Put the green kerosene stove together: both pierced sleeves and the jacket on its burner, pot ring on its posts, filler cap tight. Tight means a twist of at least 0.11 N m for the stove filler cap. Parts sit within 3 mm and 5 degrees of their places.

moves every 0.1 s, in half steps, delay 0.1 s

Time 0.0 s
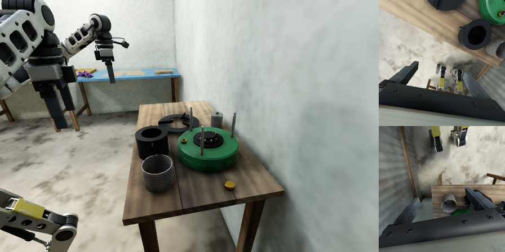C527 R422546349500600500459500591110e425523284 L413543444500600500541500409110e349519455

hold
B502500503
B508500511
B515500523
L501502504 B523501535
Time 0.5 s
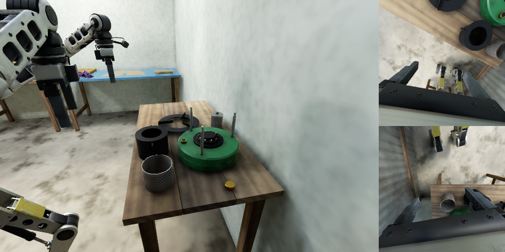C527 R424545352500600500457500590110e427523286 L412542447500600500543500410110e349519456

B530501546
R500500504 B537502555
B542502563
L499502503 B546503569
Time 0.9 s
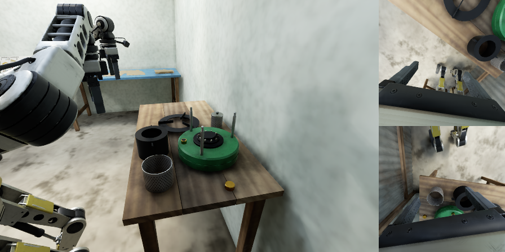C527 R433546373500600500444500583110e444523306 L408542466500600500556500417110e344519465

B549503574
L498500501 B551504577
B552504578
B551504578
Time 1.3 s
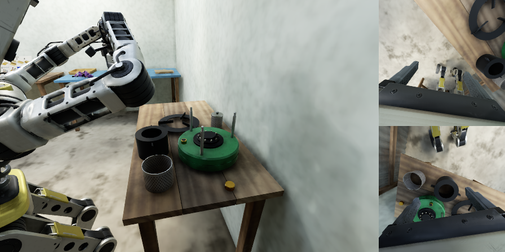C527 R442546409500600500427500568110e467523345 L397543493500600500573500432110e335519477

B550504576
B547503572
B543503566
B538502558
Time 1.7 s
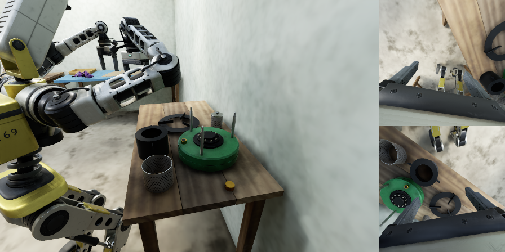C527 R442546445500600500414500550110e481523389 L379543517500600500586500450110e322519488

B533501550
B527501540
R501500497 B520501529
L502498499 B512500518
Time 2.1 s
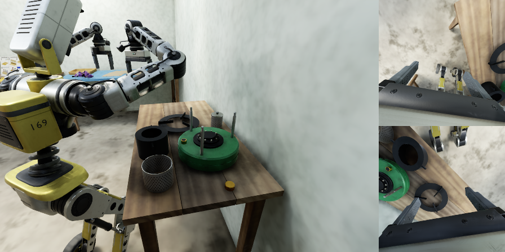C527 R439546467500600500407500538110e485523421 L366543530500600500593500462110e313519493

hold
R503500497 L503498497 B500500496
B501500488
B503500480
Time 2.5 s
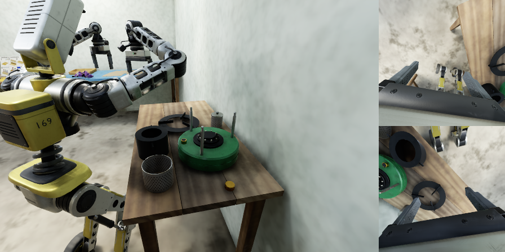C527 R439546469500600500407500537110e486523426 L365542531500600500593500463110e311519495

B505500473
R502500499 L503500501 B506500465
L502500499 B506500458
B507500451
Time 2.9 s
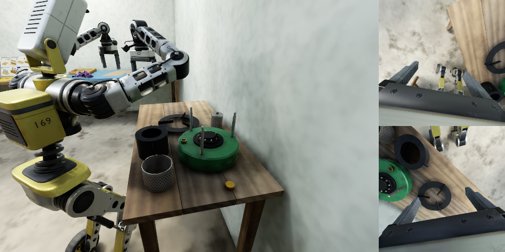C527 R446546465500600500411500545110e489523419 L379542534500600500589500455110e320519501

L502500499 B508499445
B509499439
B510499434
B510500429
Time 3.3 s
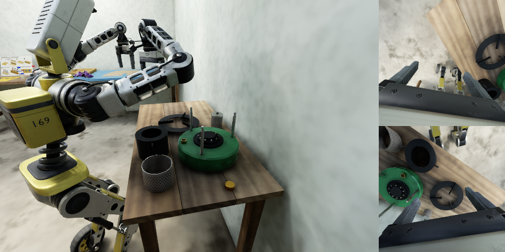C527 R459546454500600500420500559110e492523402 L404542533500600500580500441110e340519510

L502500499 B511500425
B511499422
R501500497 B512499420
R501500497 B512499418
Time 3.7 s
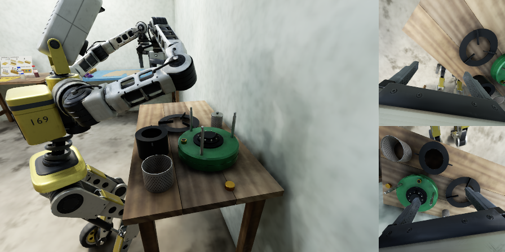C527 R472546437500600500435500576110e493523379 L437543526500600500565500424110e369519519

B512499416
B512499416
B512499417
B512499418
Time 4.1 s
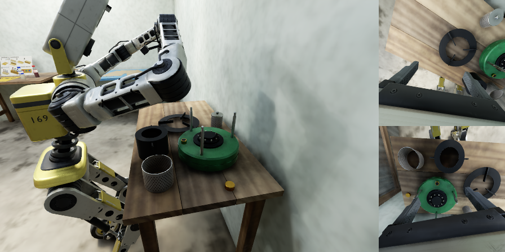C527 R482546415500600500456500590110e488523354 L471542510500600500544500410110e402519520

B512499419
B511499422
B511499426
B510499430
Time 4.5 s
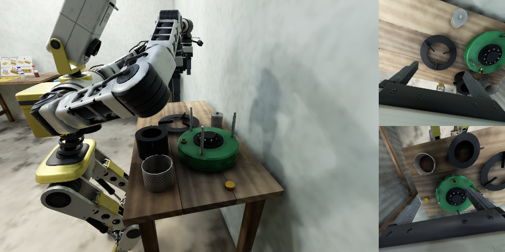C527 R486546392500600500479500598110e477523331 L498543487500600500521500402110e434519513

B509500434
B508500439
L498500501 B508500445
R501500502 L499500503 B507500452
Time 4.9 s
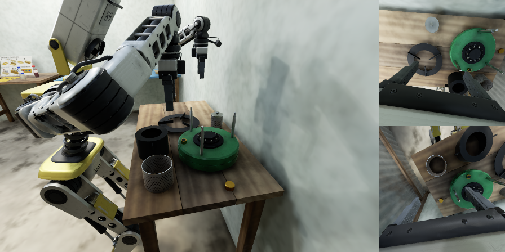C527 R485546374500600500498500600110e464523315 L515542465500600500502500400110e458519502

B506500459
B505499466
B504499473
L500500500 B503500481
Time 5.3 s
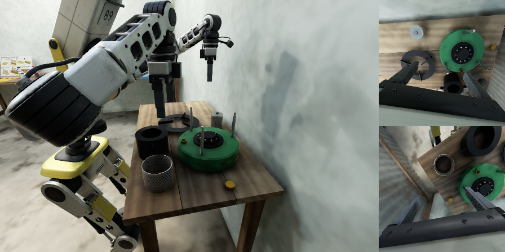C527 R483546363500600500510500599110e454523306 L523542450500600500490500401110e472519492

B502501489
R500500504 L500500504
R501500502 L499500503
hold
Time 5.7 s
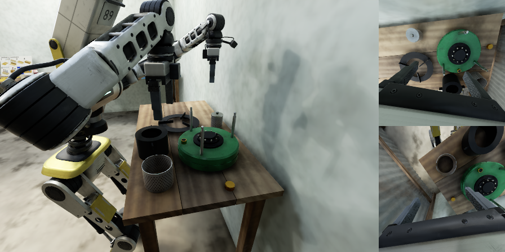C527 R482546361500600500513500599110e451523304 L525543447500600500487500401110e476519489

hold
hold
R509512501500500500460e497496499
R520526503500500500460e495492498
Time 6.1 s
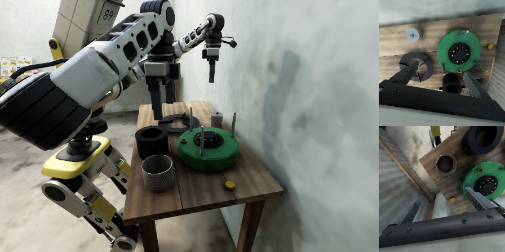C527 R482546361500600500513500599110e451523304 L524542447500600500487500401110e476519490

R538548502500500500460e496490500
R551568503500500500484e500492504
R562582503e513510510
R567586505e522528513
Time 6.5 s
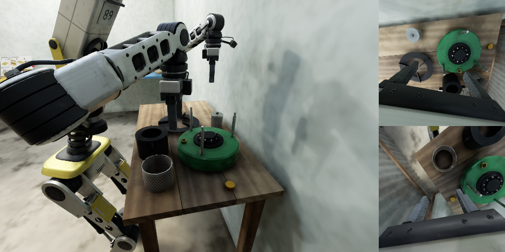C527 R491558361500600500513500599054e451521304 L524543447500600500487500401110e476519490

R567588505
R567588505
R567588505
R567588505
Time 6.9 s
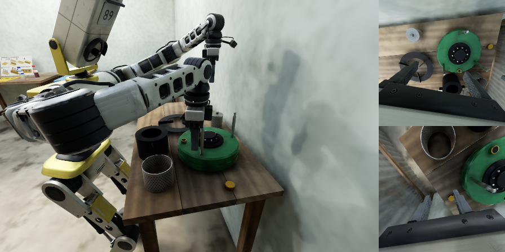C527 R506577362499600500513500599053e457529309 L524542447500600500487500401110e476519490

R567590505
R567590505
R567588505
R565586506
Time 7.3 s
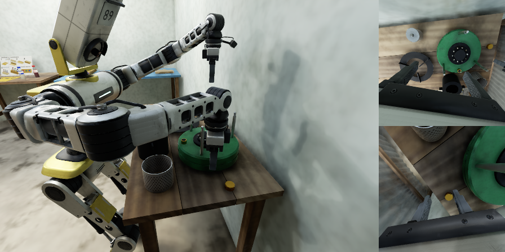C527 R520596363499600500513500599053e464538316 L524542447500600500487500401110e476519490

R562584505
R558578505
R545558504
R527538504
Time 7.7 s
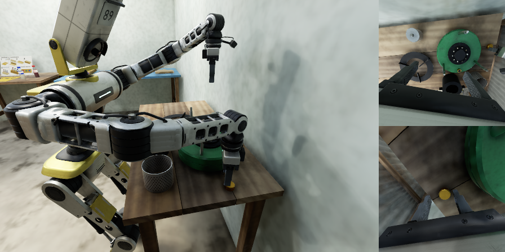C527 R533613364499600500513500599053e469548329 L525542447500600500487500401110e476519490

R514518503
hold
hold
hold
hold
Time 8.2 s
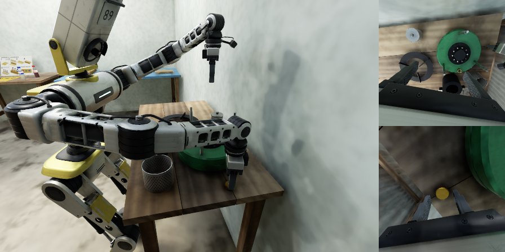C527 R535616364500600500513500599053e471551334 L524542447500600500487500401110e476519490

R500514500
R501526502
R501532502
R501528502502500499460
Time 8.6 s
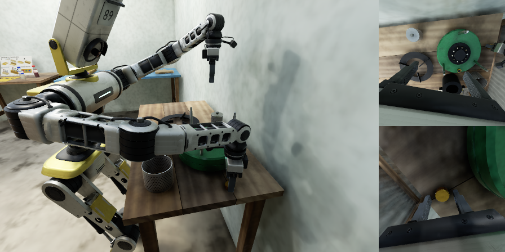C527 R536620364500600500513500599053e471553335 L525542447500600500487500401110e476519490

R500520500500500500460
R500508500500500500460
R500502500500500500490
R500502500500500500490
R500502500500500500490
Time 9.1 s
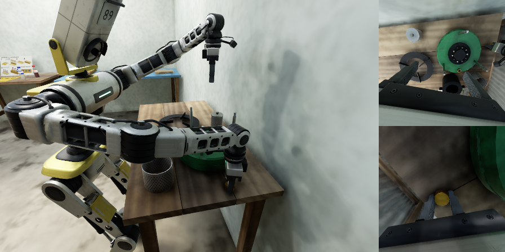C527 R536623364500600500513500599032e471555335 L524542447500600500487500401110e476519490

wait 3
R498490501
R497472503
R492442512500490500500
R486418519500478500500
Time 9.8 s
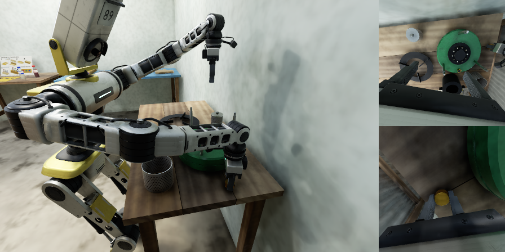C527 R535619365500600500512500599032e471554334 L525543447500600500487500401110e476519490

R479404523500470500500
R474402528500468500500
R473402528500468500500
R475402529500468500500
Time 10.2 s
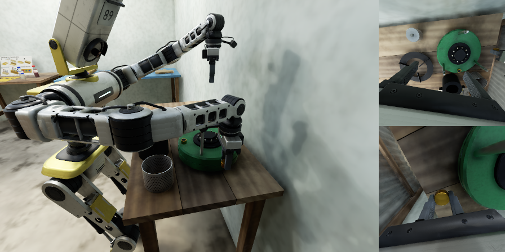C527 R530598370501600500490500599032e470544331 L525542447500600500487500401110e476519490

R475400529501468502500
R472402533501468502500
R469406536500466500500
R463416543498466501500
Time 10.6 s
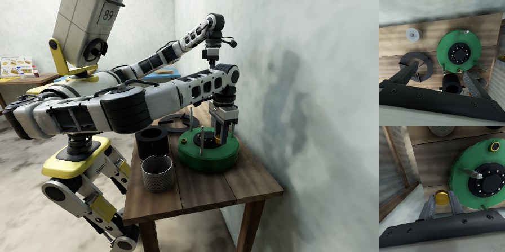C527 R525577377501600501466500594032e469533331 L525542447500600500487500401110e476519490

R450444557498466501500
R438474570500466500500
R432494577501466502500
R432504577501468502500
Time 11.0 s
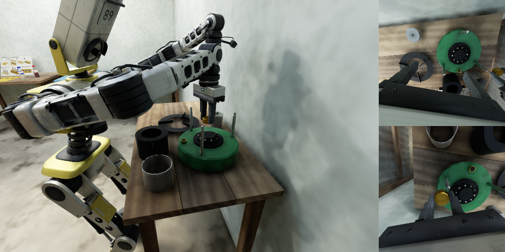C527 R513567390501600500443500582032e468527335 L524542447500600500487500401110e476519490

R435528574500466500500
R444552564500466500500
R454576553501466502500
R465588542501468502500
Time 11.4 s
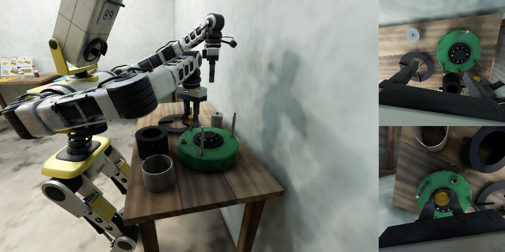C527 R500575405500600500424501565032e470529340 L524542447500600500487500401110e476519490

R469590536500470500500
R473582530502472499500
R479560523502482499500
R488538513500492500500
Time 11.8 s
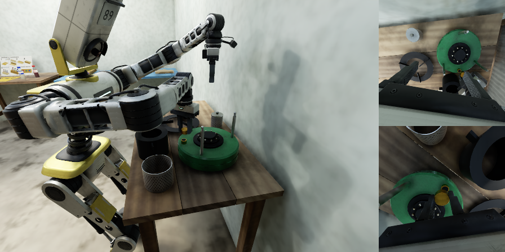C527 R494593412500600500412500547032e472538343 L524542447500600500487500401110e476519490

R494518507
hold
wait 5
R499510498
R499520498
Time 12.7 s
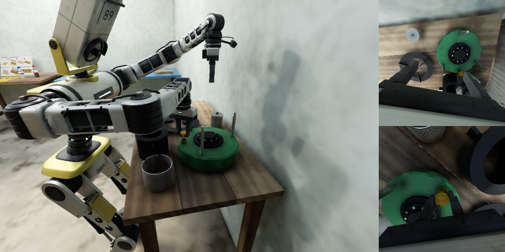C527 R493596414500600500411500546032e472541344 L524542447500600500487500401110e476519490

R499526498
R500524500
R500522500
R500518500
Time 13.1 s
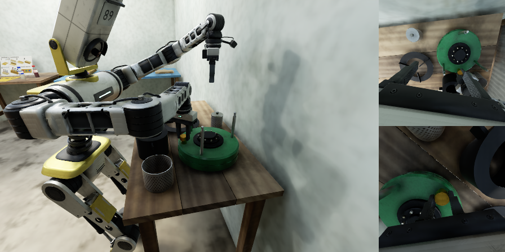C527 R492601413500600500411500546032e472543344 L525542447500600500487500401110e476519490

R500510500
hold
hold
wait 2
R500504500500546500500e499494498
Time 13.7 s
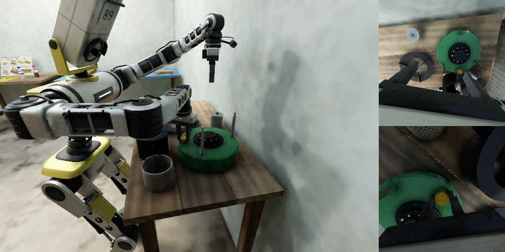C527 R493603413500600500411500546032e473544344 L524542447500600500487500401110e476519490

R500504500500590500500
R500504500500606500500
R500506500500608500500
R502506499500610500500
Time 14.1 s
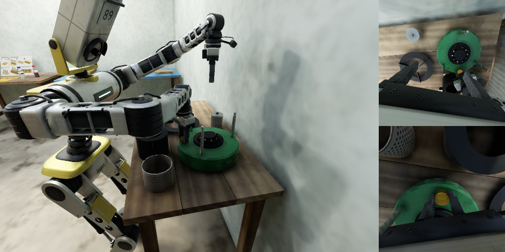C527 R492603414500600500454500589032e473543344 L524542447500600500487500401110e476519490

R501504497500610500500
R501504497498608501500
R501504497498608501500
R501504497500610500500
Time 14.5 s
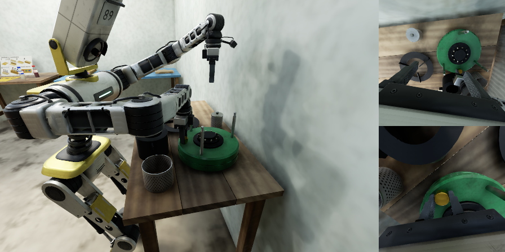C527 R492603414500600500531500595032e473543344 L524542447500600500487500401110e476519490

R501504497498610501500
R501504497498610501500
R501504497500610500500
R501504497498610501500e499490503
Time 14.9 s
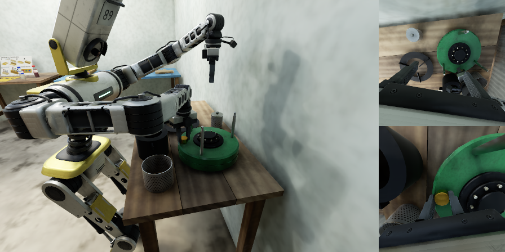C527 R493603414500600500590500543032e473542345 L524542447500600500487500401110e476519490

R500504496498608501500
R499504496498608501500
R499504496498610501500
R499504496498610501500
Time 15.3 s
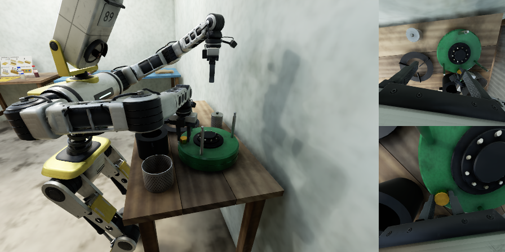C527 R493603414500600500594500465032e472541345 L524542447500600500487500401110e476519489

R499504496498610501500
R499504496498608501500
R499504496498608501500
R497504499498610501500
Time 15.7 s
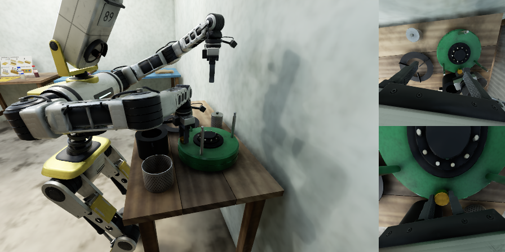C527 R493603414500600500540500408032e472539345 L524542447500600500487500401110e476519489

R497504499498610501500
R497504499501608502500
R497504499501608502500
R497504499500610500500
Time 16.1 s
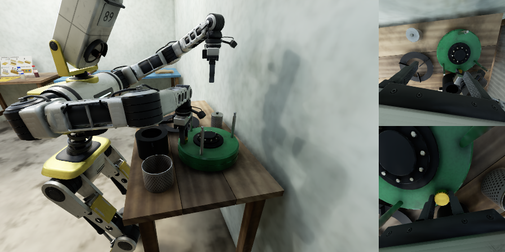C527 R493603414500600500462500408032e472538345 L524542447500600500487500401110e476519489

R497504499500610500500
R498504501500608500500
R498504501500604500500
R498504501501580502500
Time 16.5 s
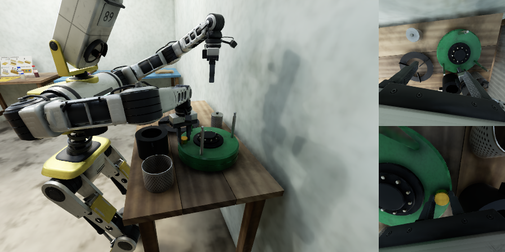C527 R493603413500600500407500463032e472536345 L524542447500600500487500401110e476519489

R500504500501552502514
R500504500500526500513
hold
hold
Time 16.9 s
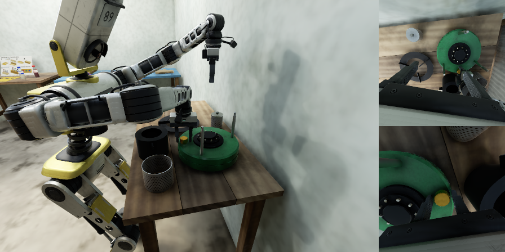C527 R493604413500600500400500495045e472535346 L525543447500600500487500401110e476520489

R500500500500492500500
R500500500500454500500
R500500500501412502500
R500500500501392502500
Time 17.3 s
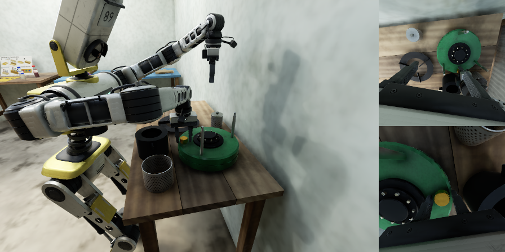C527 R493604414500600500404500472045e472536346 L524542447500600500487500401110e476519489

R500500500500388500500
R500500500500388500500
R500500500500388500500
R500500500500388500500
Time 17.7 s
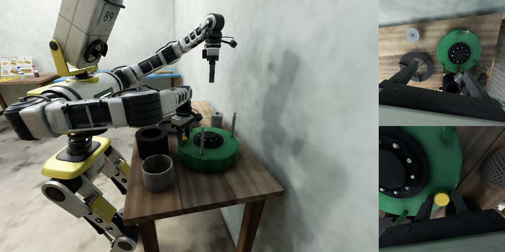C527 R493604414499600500456499410045e472538345 L524542447500600500487500401110e476519489

R500502500500388500500
R500500500500388500500
R500500500502388499500e500500496
R500500500503388501500
